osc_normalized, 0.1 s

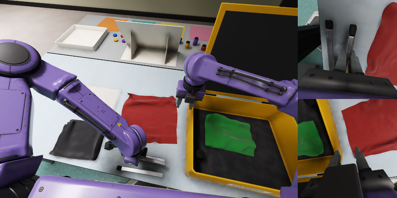R 444 -114 171, 0 -1 -100, 8 100 -1, 42. L 246 72 44, 0 0 -100, 99 -15 0, 13. Base. Head 6 54. Camera 123 7 643, 58 6 -81, 10 -100 0

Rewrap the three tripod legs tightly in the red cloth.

[0.000, 0.000, 0.000, 0.000, 0.000, 0.000, 0.10, -0.015, 0.005, 0.000, 0.001, 0.000, 0.008, 1.00, 0.000, 0.000, 0.000, 0.000, 0.000]
